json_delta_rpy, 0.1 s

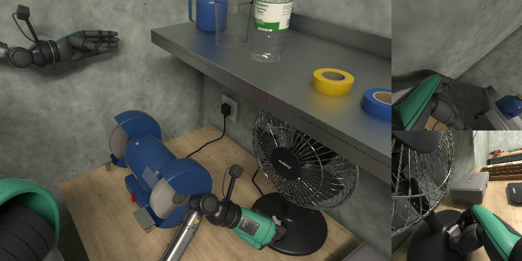R 385 -614 53, 62 -44 -65, -58 -82 0, 13, tips 15 27 124, 15 67 125, 7 43 72, -10 40 64, -21 39 58. L 605 -123 426, 20 -98 -7, -98 -21 1, 96, tips 15 12 123, 21 -106 124, 4 -106 125, -13 -107 122, -28 -104 102. Camera -139 -508 697, 80 16 -58, 19 -98 0

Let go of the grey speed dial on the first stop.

{"right": {"position": {"x": 0.6, "y": 0.4, "z": -0.3}, "rotation": {"roll": 0.0, "pitch": 0.0, "yaw": 3.8}, "grip": 0.00, "thumb": {"thumb_x": 0.3, "thumb_y": 1.8, "thumb_z": 0.1}, "index": {"index_x": 0.1, "index_y": -1.1, "index_z": 0.3}, "middle": {"middle_x": 0.0, "middle_y": 0.0, "middle_z": -1.3}, "ring": {"ring_x": 0.0, "ring_y": 0.0, "ring_z": -1.3}, "little": {"little_x": 0.0, "little_y": 0.4, "little_z": -1.3}}}
